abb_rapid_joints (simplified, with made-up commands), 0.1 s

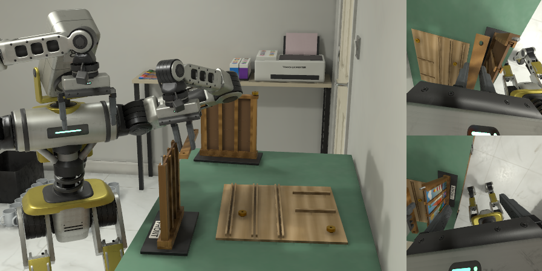R joints 143 6 -100 77 -38 98 -109, 340 31 374, 0 0 -100, 0 -100 0, 110. L joints 131 62 -97 117 -69 112 29, 344 286 281, 8 16 -98, -44 -88 -18, 24. Torso joints 358. Base. Camera 1708 -159 762, -90 33 -30, 34 94 -1
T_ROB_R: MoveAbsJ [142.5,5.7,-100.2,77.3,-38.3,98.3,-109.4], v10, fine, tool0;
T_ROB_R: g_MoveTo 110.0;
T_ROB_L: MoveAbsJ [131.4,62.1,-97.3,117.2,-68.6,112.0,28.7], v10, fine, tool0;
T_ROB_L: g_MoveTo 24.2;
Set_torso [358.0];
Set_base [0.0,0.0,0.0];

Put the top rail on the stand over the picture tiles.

T_ROB_R: MoveAbsJ [142.5,5.6,-100.2,77.1,-38.3,98.3,-109.4], v10, fine, tool0;
T_ROB_L: MoveAbsJ [138.1,55.4,-103.4,115.3,-63.1,107.9,31.8], v300, fine, tool0;
T_ROB_L: g_MoveTo 0.4;
